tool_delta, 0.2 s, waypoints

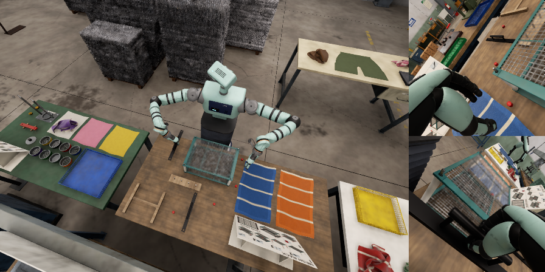R -194 1131 635, 0 100 0, 92 0 -40, 0, tips 12 38 103, 17 41 105, 5 39 104. L 327 1074 447, 0 100 0, 53 0 85, 40, tips 13 -13 105, 18 -66 105, 4 -65 105. Base. Camera 2125, 2 85 53, 100 -2 0

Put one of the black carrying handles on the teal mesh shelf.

R501511485499499502500t504520490i499482490m500494496 L500500500500500500501t500501500i500500500m500500500 B500500500
